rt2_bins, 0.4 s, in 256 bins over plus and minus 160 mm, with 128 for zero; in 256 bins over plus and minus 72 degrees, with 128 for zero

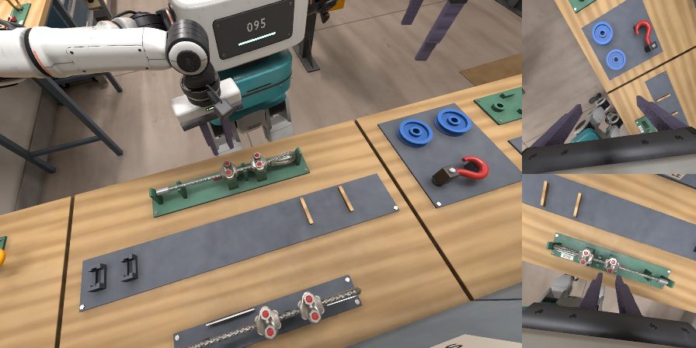R 317 -181 166, 1 1 -100, 2 -100 -1, 31. L 326 327 300, 0 0 -100, 88 -47 0, 128. Base. Camera 683 -216 646, -46 16 -87, 42 91 -5

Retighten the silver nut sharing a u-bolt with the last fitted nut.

0 141 154 142 128 128 128 136 128 128 128 128 128 128 0 128 128 128
